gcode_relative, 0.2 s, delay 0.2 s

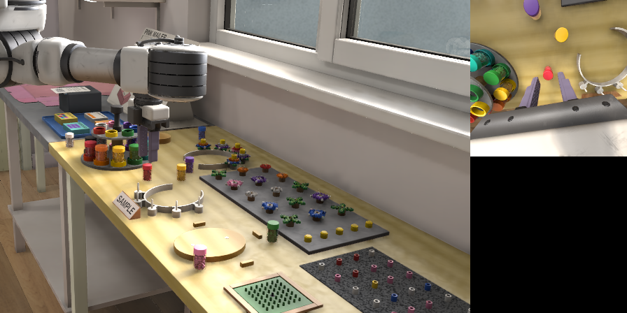R 519 102 67, 0 0 -100, 30 -95 0, 36. Base. Camera 255 -1178 488, 33 89 -31, 94 -34 5

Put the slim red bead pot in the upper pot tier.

G91 G1 X0.3 Y-0.1 Z-0.7
